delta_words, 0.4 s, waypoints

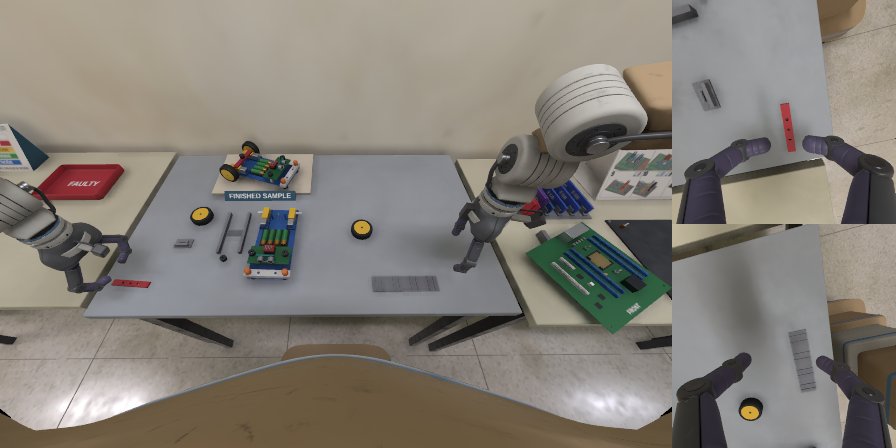R 267 437 247, 0 100 0, -25 0 -97, 75, tips 0 -46 146, 0 45 146. L -504 494 220, 0 100 0, -18 0 -98, 32, tips 0 27 130, 0 -21 131. Base. Head 0 54. Camera 1373, 0 81 58, 100 0 0

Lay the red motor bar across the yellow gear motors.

R right 0t500500500i500500500 L left 24 down 35 near 3 ccw 6 close 6t500494500i500500500 B500500500 E501500
